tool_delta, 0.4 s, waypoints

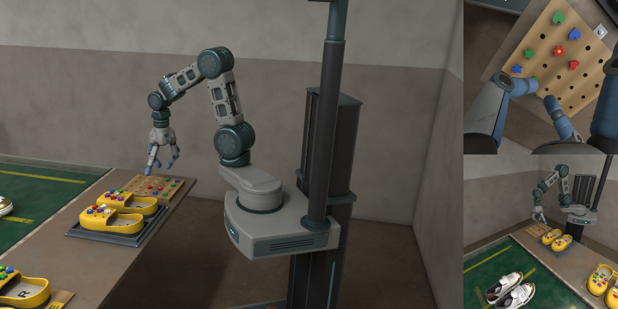R -258 642 1475, 0 100 -1, -95 0 32, 18, tips 0 -19 157, 124 0 138, 0 19 157, -124 0 138. Base. Camera 722, 1 37 93, 100 -2 0

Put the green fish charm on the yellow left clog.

R482496556500500501501t500500500i499500500m500500500r500500500 B500500500
